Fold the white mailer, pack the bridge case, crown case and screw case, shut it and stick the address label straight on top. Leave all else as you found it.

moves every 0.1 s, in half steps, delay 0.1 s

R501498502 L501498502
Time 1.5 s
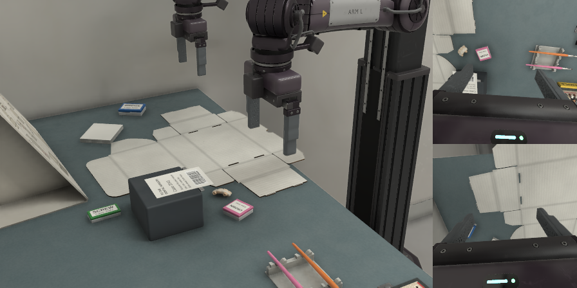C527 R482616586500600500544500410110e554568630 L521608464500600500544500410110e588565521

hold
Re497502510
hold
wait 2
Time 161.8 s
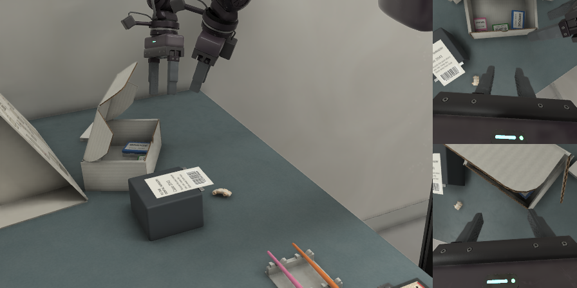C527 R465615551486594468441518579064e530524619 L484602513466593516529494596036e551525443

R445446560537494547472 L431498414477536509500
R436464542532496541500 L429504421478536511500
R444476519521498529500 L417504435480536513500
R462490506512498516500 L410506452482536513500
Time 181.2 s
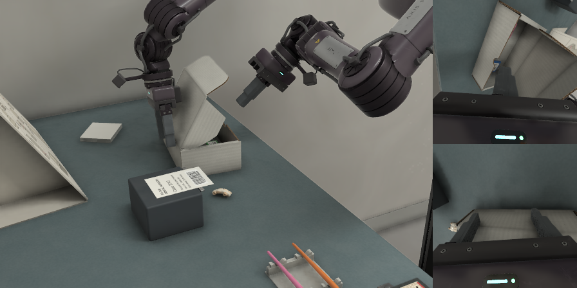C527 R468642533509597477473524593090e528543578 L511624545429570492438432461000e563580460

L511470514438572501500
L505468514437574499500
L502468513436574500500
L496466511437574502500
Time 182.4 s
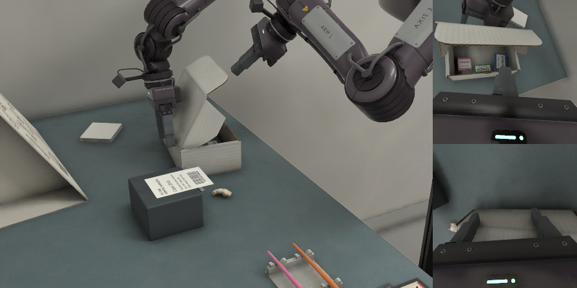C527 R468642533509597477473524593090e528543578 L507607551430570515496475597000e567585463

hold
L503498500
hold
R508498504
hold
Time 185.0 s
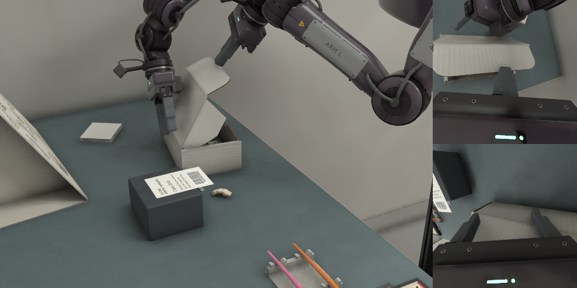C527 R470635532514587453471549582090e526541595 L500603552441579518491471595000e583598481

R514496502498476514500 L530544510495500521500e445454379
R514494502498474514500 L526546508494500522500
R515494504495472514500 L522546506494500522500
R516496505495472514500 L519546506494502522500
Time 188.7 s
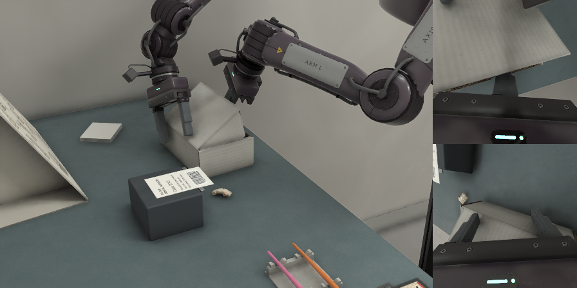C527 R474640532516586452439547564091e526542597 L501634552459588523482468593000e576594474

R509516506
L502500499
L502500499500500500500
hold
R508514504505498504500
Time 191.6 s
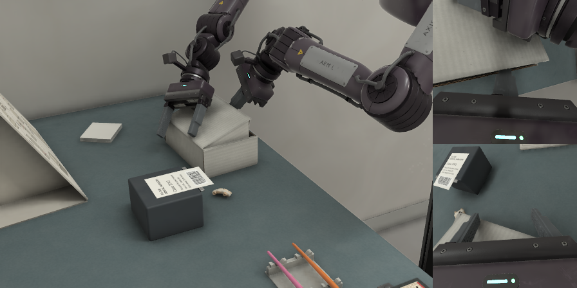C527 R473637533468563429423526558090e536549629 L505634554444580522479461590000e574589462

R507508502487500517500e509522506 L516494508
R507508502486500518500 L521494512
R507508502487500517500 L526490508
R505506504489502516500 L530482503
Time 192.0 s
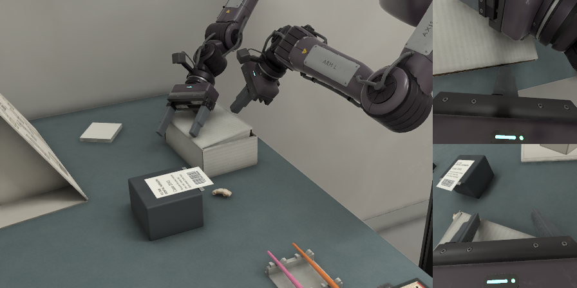C527 R473637533461552424419521555090e538552631 L509633557443579522480461590000e574590462

R504504502489502516500 L537470490504496502500
R504502502493500515500 L542458479508492504530
R503494500501500502500 L534456455516486505500
R503486500513502483500 L518458430526478508500
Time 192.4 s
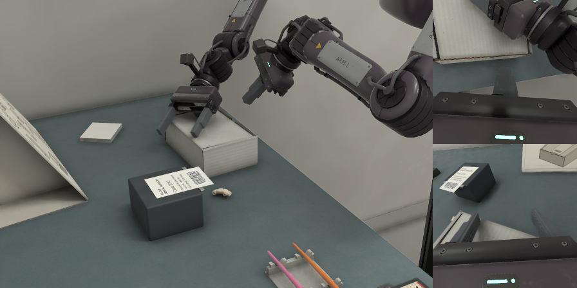C527 R474637533458546422418518555090e540554632 L516625552440576524475454585000e578589454

R509468498530502470500 L498464407536470511500
R520458503546502461500 L486468393539466513500e536430387
R535458514558504460500 L484474387541466512500
R549462523565506464500 L487480388542466514500
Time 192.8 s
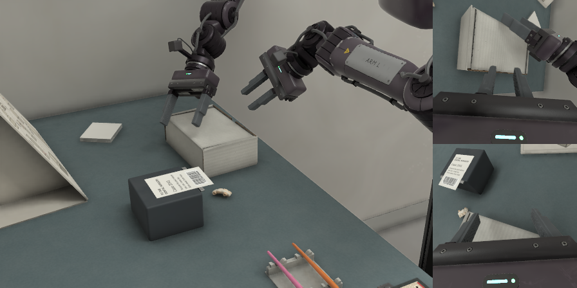C527 R478629534473576441425521563090e534538629 L514618529428564528462430561030e586576430

R559470536569508466500 L490490388541464515500
R566478549568512467460e468430407 L491502387541464515500
R574502557560512470460e477458415 L494514388541464515500
R581528559548510474460 L498524387541464515500
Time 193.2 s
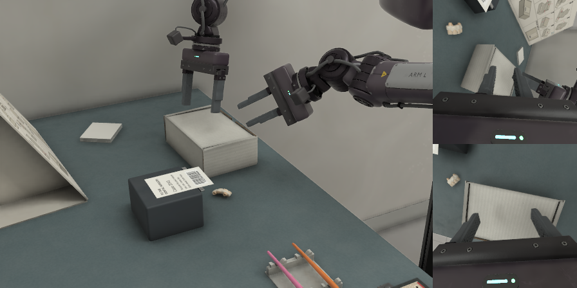C527 R492625543492599485433505574090e528524614 L511618504415547524458413524030e601567419

R564548542530508483500 L497530395538466514500
R541556522514504492461 L493532403536468511500
R520546507505502496500 L483536426529474509500
R507528502502500499500 L473538450520482507500
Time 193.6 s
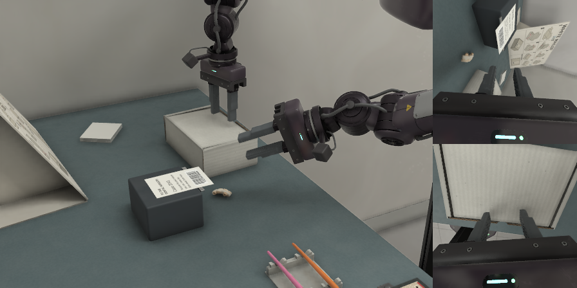C527 R502636549500600500436500577050e526528608 L509625483407535515464407490030e608565417

R501514502 L472534476511490504500
R501502502 L478524494e481516511
R500488500 L490512503
R494476499
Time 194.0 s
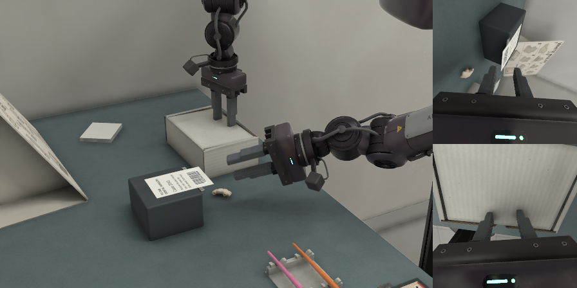C527 R501637549500600500436500577041e526529607 L504631480406532512466407484030e605569419

R482454499
R469436498
R452422493 L501498502
R440418490
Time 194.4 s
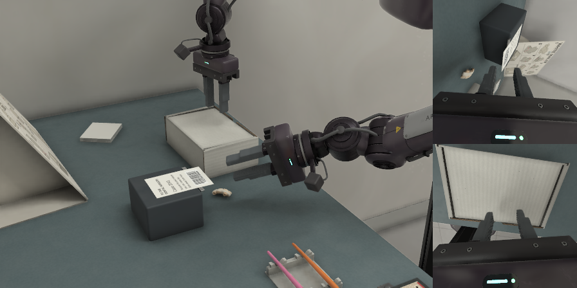C527 R494624548500600500436500577041e527522607 L504631480406532512466407484030e605569419

R440422490
R447432492
R462450496
R477468499
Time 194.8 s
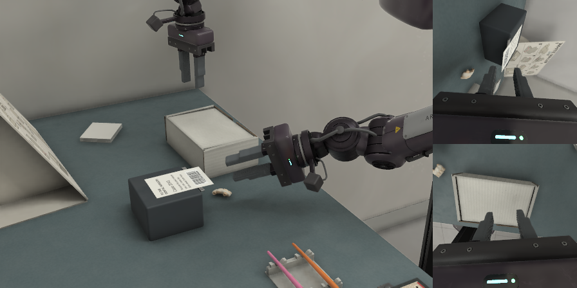C527 R482610545500600500436500577041e527516601 L504631480406532512466407484030e605569419

R490484503
hold
hold
R503500500
hold
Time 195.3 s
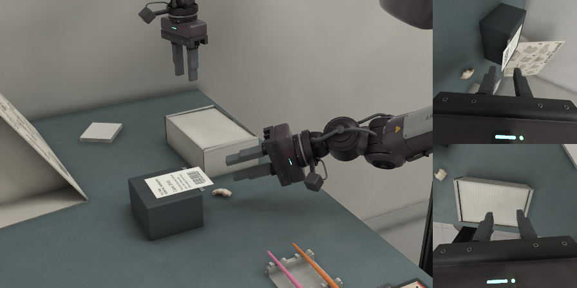C527 R481608546500600500436500577041e527515600 L504631480406532512466407484030e605569419

hold
L502498503
R500500503 L501498504
hold
hold
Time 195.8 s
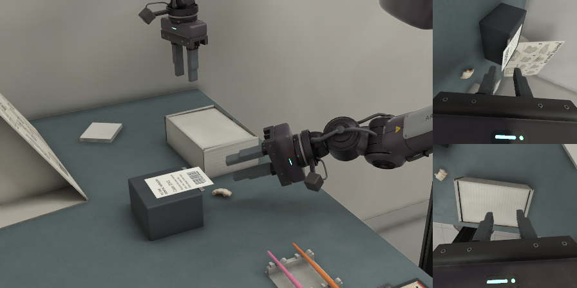C527 R480608545500600500436500577041e527515600 L504631480406532512466407484030e605569419

hold
L495500504
L485504503
L469508505
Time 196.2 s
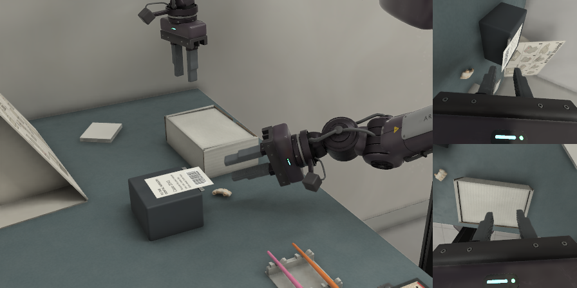C527 R480608545500600500436500577041e527515599 L502632480406532512466407484030e604570420

L458512506500502500500
L456516508
L458514506
L466510505
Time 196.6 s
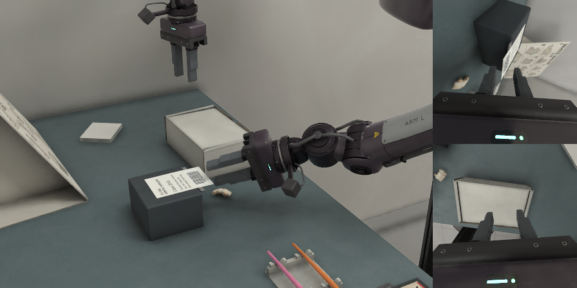C527 R480608545500600500436500577041e527515600 L492635481406532513466407484030e600573424

L481504504500502500493
L492494503
L498484501
L500486500
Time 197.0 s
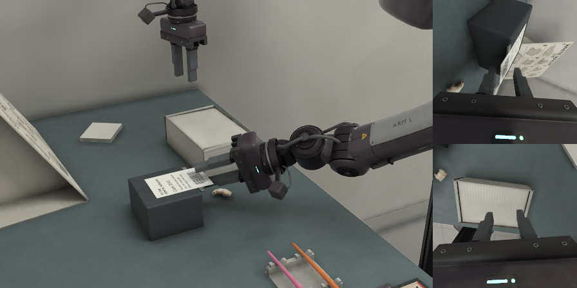C527 R480608545500600500436500577041e527515600 L489635482406532514466407485030e598574424

hold
L501498502500500500493
hold
L502498503500500500493
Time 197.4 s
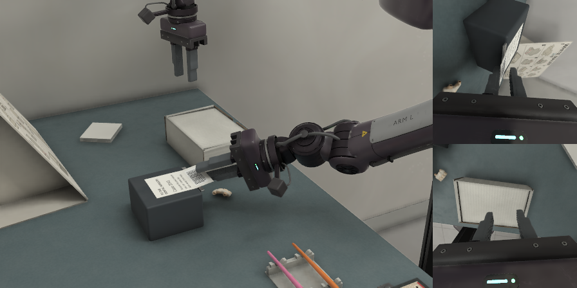C527 R480608545500600500436500577041e527515600 L489634482406532514466407485016e598573424

hold
L504498502498500501497
hold
hold
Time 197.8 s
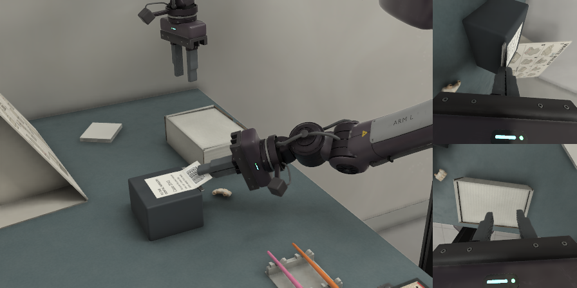C527 R480608545500600500436500577041e527515600 L489634482406532514466407485001e598573424

hold
hold
hold
hold
hold
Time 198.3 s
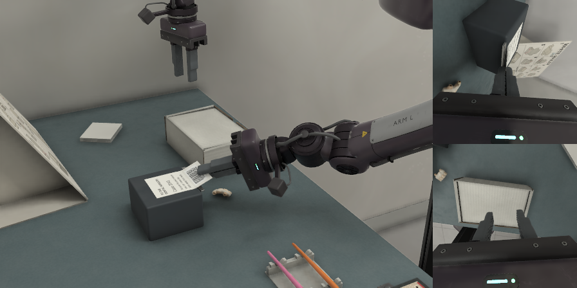C527 R480608545500600500436500577041e527515600 L489634482406532514466407485001e598573424

hold
hold
hold
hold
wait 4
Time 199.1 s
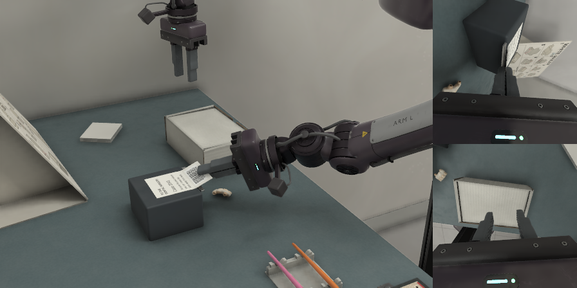C527 R480608545500600500436500577041e527515600 L489634482406532514466407485001e598573424

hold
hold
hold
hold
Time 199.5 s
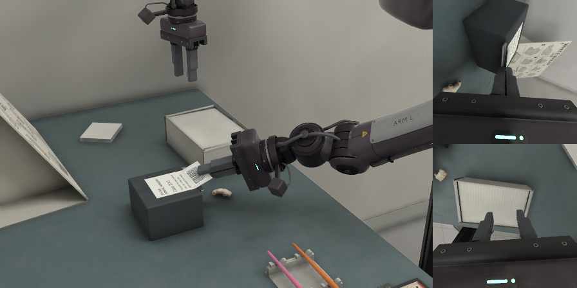C527 R480608545500600500436500577041e527515600 L489634482406532514466407485001e598573424

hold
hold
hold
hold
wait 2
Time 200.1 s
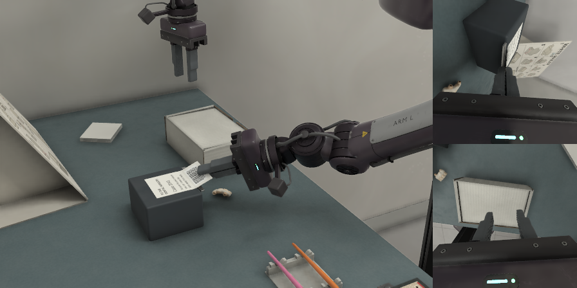C527 R480608545500600500436500577041e527515600 L489634482406532514466407485001e598573424

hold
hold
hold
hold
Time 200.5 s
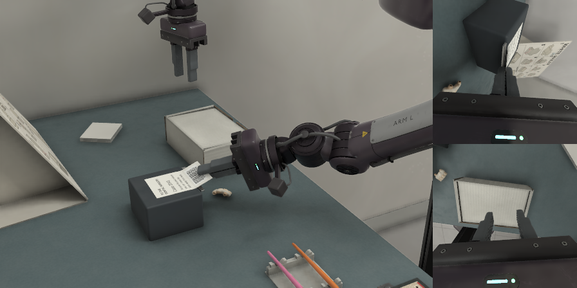C527 R480608545500600500436500577041e527515600 L489634482406532514466407485001e598573424

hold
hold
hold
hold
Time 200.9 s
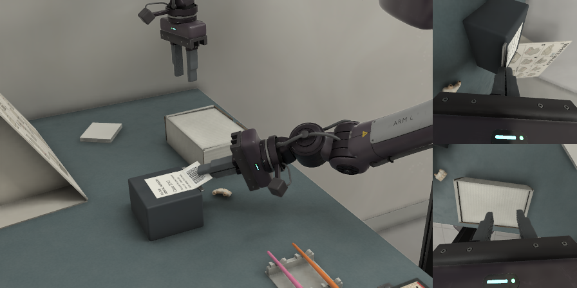C527 R480608545500600500436500577041e527515600 L489634482406532514466407485001e598573424

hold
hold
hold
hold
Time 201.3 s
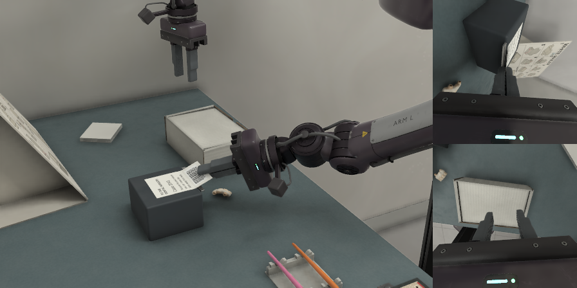C527 R480608545500600500436500577041e527515600 L489634482406532514466407485001e598573424

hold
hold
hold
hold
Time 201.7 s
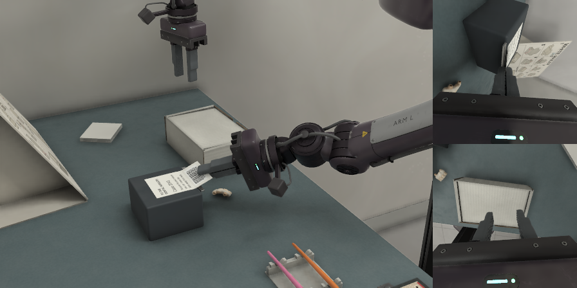C527 R480608545500600500436500577041e527515600 L489634482406532514466407485001e598573424

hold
L501498502
L501490502
L501478502
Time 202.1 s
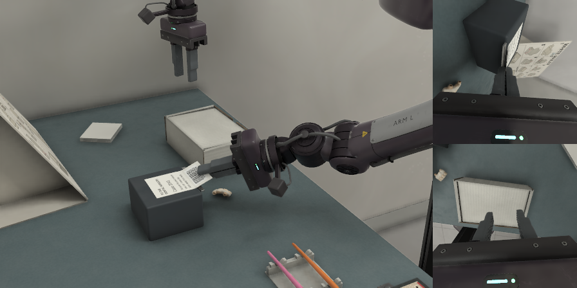C527 R480608545500600500436500577041e527515600 L489634482406532514466407485000e598573424

L501458502
L504446505
L505440514500498500500
L505440531e491488494
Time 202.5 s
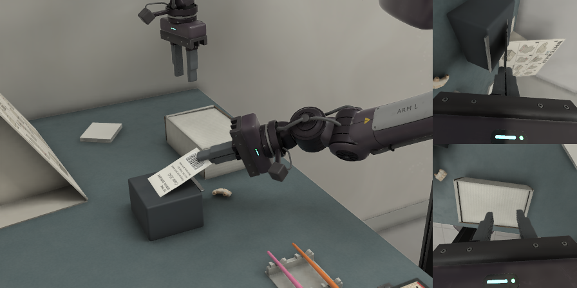C527 R480608545500600500436500577041e527515600 L489623483406532513466407485000e599569421

L506450558e479506508
L507464584500498500500e470532530
L511472606e462552550
L514478617500496500500e455564568
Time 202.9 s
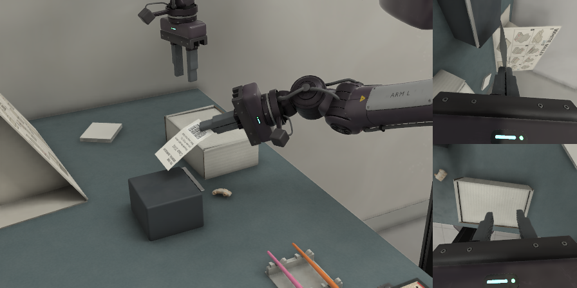C527 R480608545500600500436500577041e527515600 L491615500406533512466407484000e594575426

L516486620e452568583
L516494620500496500500e452564597
L515500621e456558609
L513508619501496502500e463550615
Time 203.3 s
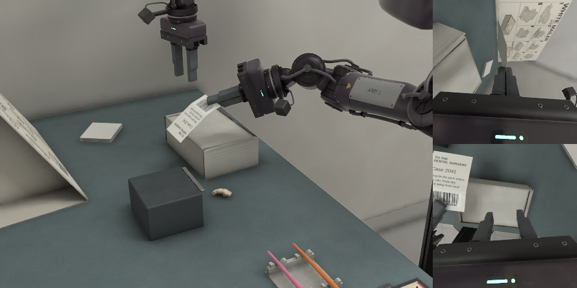C527 R480608545500600500436500577041e527515600 L494613526406533510466407483000e584589447

L514516607e472540610
L513520592500498500500e481528596
L510520564
L507516540500498500500
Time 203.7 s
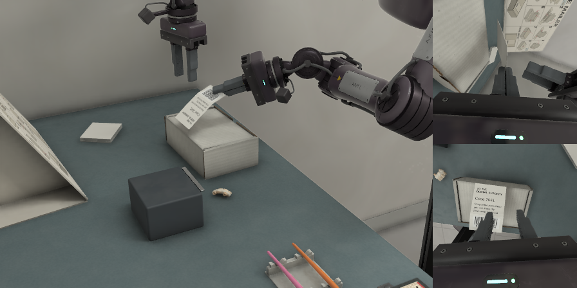C527 R480608546500600500436500577041e527515600 L496618546406532508467407483000e581595467

L505510516
hold
hold
hold
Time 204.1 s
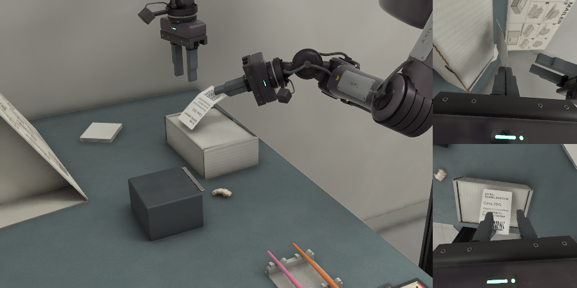C527 R480608546500600500436500577041e527515600 L497619548406532507467407482000e581596470

hold
hold
L503498498
hold
hold
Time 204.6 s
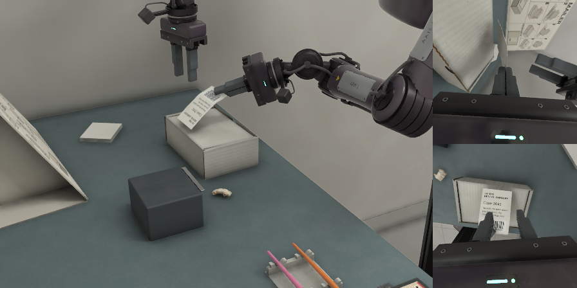C527 R480608546500600500436500577041e527515600 L497619548406532507467407482000e581596470

hold
R503508498 L503512500500502500500
R505518496500502500500 L504526502500504500500
R507534492 L508532501
R507548490500502500500 L511530504
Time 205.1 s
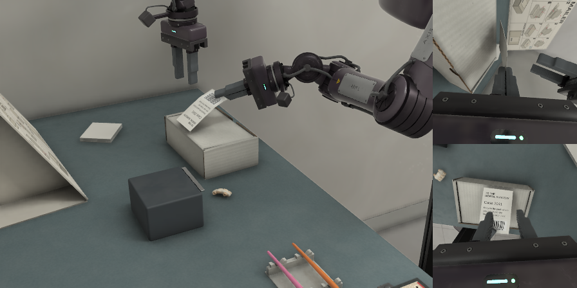C527 R480611545500600500437500578041e526518599 L497623548406533509466407483000e582597469

R510566487500502500500e495534476 L512528506
R512574486500504500500 L514528505
R510568487 L512528503
R510556490 L510524503
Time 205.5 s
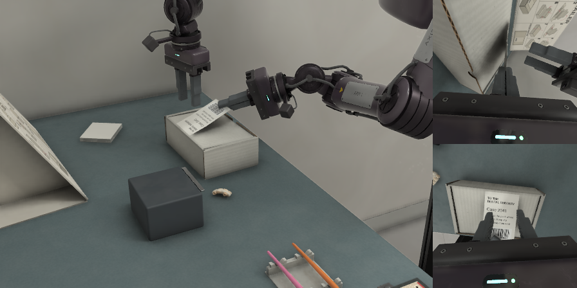C527 R482626542501600500438500579041e525526594 L499630549406533509466407483000e584598471

R507538492501502502500 L507518502
R505526496 L504512502
R503526498 L503506500
R504528499 L503500500500500500512
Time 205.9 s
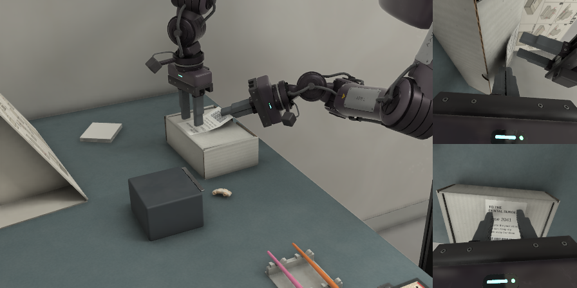C527 R483634541500600501439500579041e525531591 L500634549406532509466407483000e585598472

R503518500
L503496500
hold
R501508502500500500500
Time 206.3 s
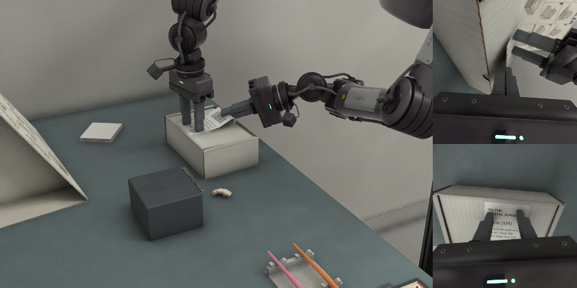C527 R483637541500600500439500579040e525532591 L500633549406532509467407483002e585598472

hold
hold
L499496498
L499492498
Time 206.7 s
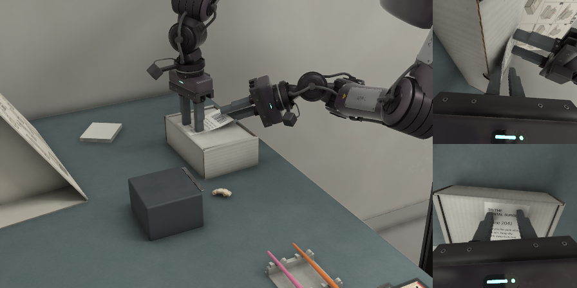C527 R483637541500600500439500579040e525532591 L501633549406533509466407483012e585598472

L500492500
L502494499
L507496500
L516494498
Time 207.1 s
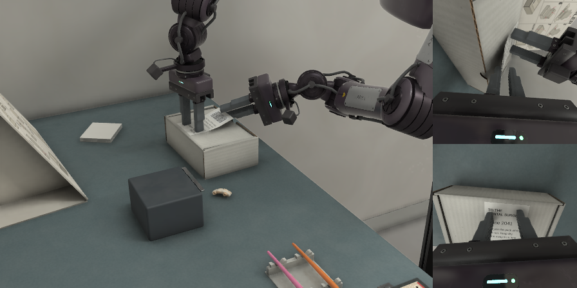C527 R483637541500600500439500579040e525532591 L501632549406532509466407483012e585598472

L530490493e502500489
R504504502 L539484486500500500540
R508492504 L545476467500500500540
R517480510 L550472450500500500540e546504451
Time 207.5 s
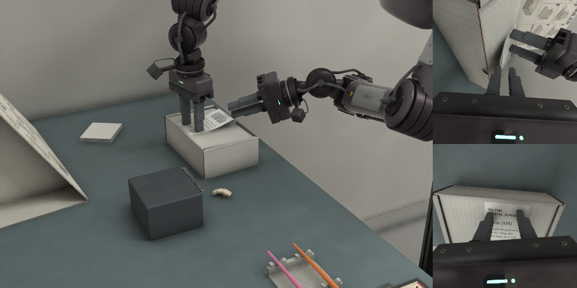C527 R483637541500600500439500579041e525532592 L507629547406533509466407483012e587598467

R535478517 L550470436498500501540e574506443
R548490522 L545468430500500503540e580500441
R537514520 L533474443500500503527e553492451
R517528510 L518484464
